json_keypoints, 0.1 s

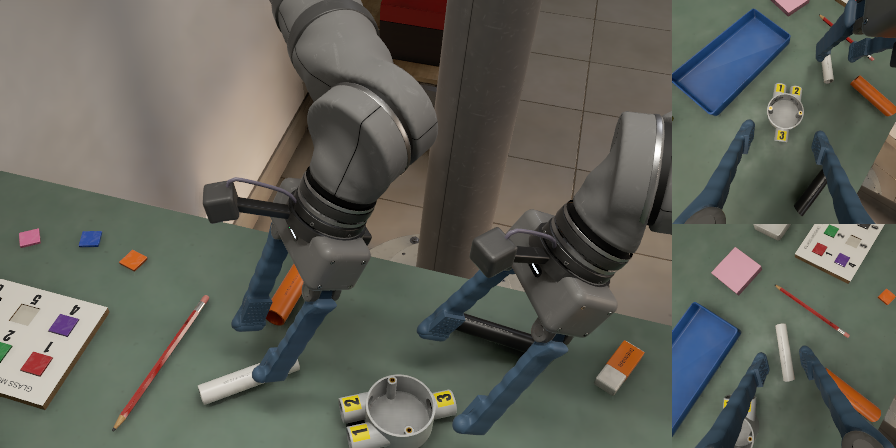R 752 -71 62, 29 -31 -90, -72 -69 0, 46. L 724 109 68, 28 -42 -86, -84 -55 0, 85. Camera 1096 133 634, -65 -24 -72, -35 94 0
{"right": {"points": [716.7, -33.4, 170.4, 776.0, -48.1, 61.9, 728.0, -93.7, 62.1]}, "left": {"points": [691.1, 159.6, 171.3, 680.4, 80.4, 67.5, 768.1, 138.1, 67.6]}}

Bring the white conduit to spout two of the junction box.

{"right": {"points": [717.0, -34.3, 167.9, 776.3, -49.0, 59.4, 728.4, -94.5, 59.6]}, "left": {"points": [692.4, 158.4, 169.3, 682.0, 79.2, 65.6, 769.7, 136.9, 65.8]}}
